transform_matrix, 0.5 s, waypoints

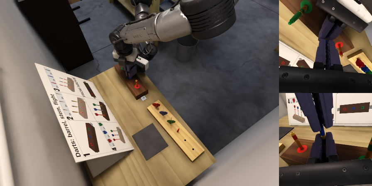R 520 121 69, 92 39 1, 39 -92 -1, 7. L 521 122 123, 0 0 -100, -68 73 0, 5. Camera 686 592 702, -21 -47 -86, -86 50 -6
right matrix: -0.005 0.395 0.919 0.520 -0.008 -0.919 0.395 0.121 1.000 -0.005 0.008 0.069; gripper: 0.007
left matrix: -0.735 -0.679 0.001 0.521 -0.679 0.735 0.001 0.122 -0.001 0.000 -1.000 0.123; gripper: 0.005

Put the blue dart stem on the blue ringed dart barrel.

right matrix: 0.001 0.400 0.917 0.519 -0.005 -0.917 0.400 0.122 1.000 -0.005 0.001 0.069; gripper: 0.000
left matrix: -0.898 0.439 0.000 0.520 0.439 0.898 0.000 0.121 0.000 0.000 -1.000 0.122; gripper: 0.000
